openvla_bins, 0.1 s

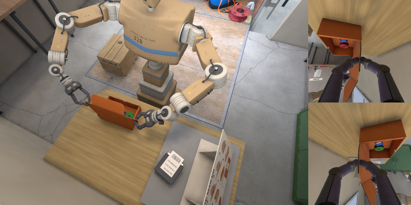R -397 4 913, 58 75 31, 67 -66 35, 0, tips 0 -8 146, 0 5 146. L -101 106 850, -73 23 64, -9 90 -43, 0, tips 0 7 145, 0 -6 146. Base. Camera 1833, -4 -44 -90

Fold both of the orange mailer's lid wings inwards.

131 124 130 133 137 144 0 128 128 128 128 128 128 127 126 129 127 124 113 0 128 128 128 128 128 128 128 128 128
